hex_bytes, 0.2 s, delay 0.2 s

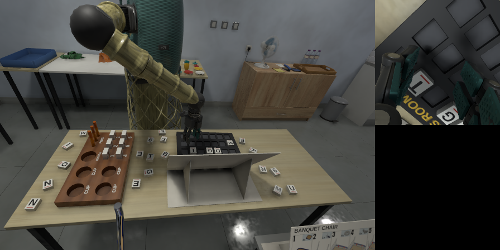R 77 627 739, 1 100 0, 78 -1 62, 58. Base. Camera 705, 5 59 80, 100 -9 0

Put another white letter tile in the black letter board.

8AA5408018028015F97AE800800800
